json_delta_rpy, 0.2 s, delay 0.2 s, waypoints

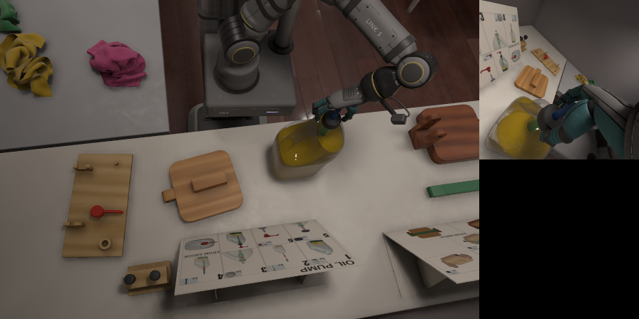R 322 211 322, 1 0 -100, -12 -99 0, 54, tips 13 6 105, 18 72 106, 3 72 106. Base. Camera 685 -77 1020, -35 8 -93, 6 100 6

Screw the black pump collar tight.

{"arm": {"position": {"x": 1.5, "y": -1.2, "z": 0.7}, "rotation": {"roll": -0.1, "pitch": 0.0, "yaw": 34.5}, "thumb": {"thumb_x": -0.1, "thumb_y": 0.3, "thumb_z": 0.0}, "index": {"index_x": -0.1, "index_y": 0.9, "index_z": 0.0}, "middle": {"middle_x": 0.0, "middle_y": -0.2, "middle_z": 0.0}}, "base": {"forward": 0.4, "left": -0.2, "turn_left": 0.1}}
